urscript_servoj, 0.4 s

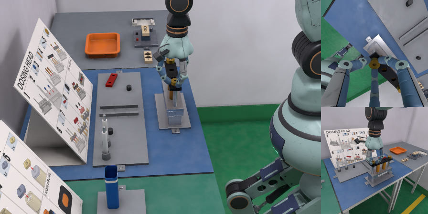R joints -1 2 117 0 50 68, 370 3 154, 0 0 -100, 38 -93 0, 22, tips 0 -19 146, 17 9 146, -16 10 146. Torso joints 202. Camera 457 1102 811, -3 -82 -56, -100 3 1
servoj([-0.0093, 0.0302, 2.0499, -0.0038, 0.8782, 1.1927])
rq_move(216)
set_thumb([0.000, -0.019, 0.146])
set_index([0.017, 0.009, 0.146])
set_middle([-0.016, 0.010, 0.146])
set_torso([0.202])

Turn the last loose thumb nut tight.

servoj([-0.0098, 0.0324, 2.0472, -0.0037, 0.8816, 2.1032])
rq_move(242)
set_thumb([0.000, -0.009, 0.142])
set_index([0.003, 0.002, 0.139])
set_middle([-0.005, 0.002, 0.140])
